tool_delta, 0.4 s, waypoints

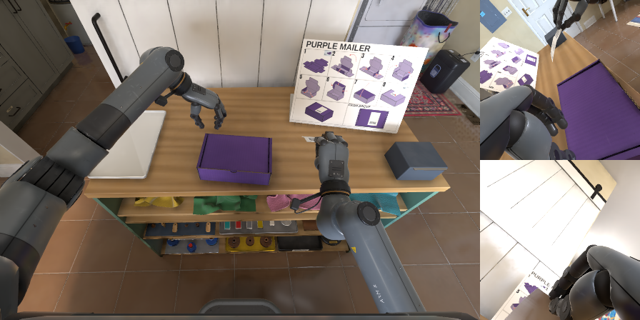R 219 447 401, 10 43 90, 3 -90 43, 0, tips 17 39 123, 24 51 125, 6 51 125, -13 47 120. L -98 479 508, 0 100 0, -99 0 -11, 30, tips 17 -24 124, 26 -70 125, 6 -70 125, -15 -71 121. Base. Head 0 53. Camera 1465, 0 80 61, 100 0 0

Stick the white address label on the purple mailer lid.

R661495497500500500500t502514495i499493497m500496498r500500500 L500500500500500500501t500501500i500500500m500501499r500500500 B500500500
